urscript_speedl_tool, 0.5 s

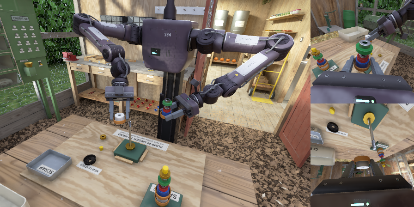R -123 322 511, 9 70 -71, 99 0 13, 48. L 57 314 535, -90 34 -28, -30 0 95, 48. Base. Camera 540, 2 45 89, 100 -5 0

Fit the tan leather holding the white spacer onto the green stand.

speedl(in_tool([0.042, 0.066, -0.024, -0.01, 0.00, -0.01]), a=5) # right
rq_move(156) # right
speedl(in_tool([0.000, 0.000, 0.000, 0.00, 0.00, 0.00]), a=5) # left
rq_move(160) # left
set_base([0.000, 0.000, 0.000])
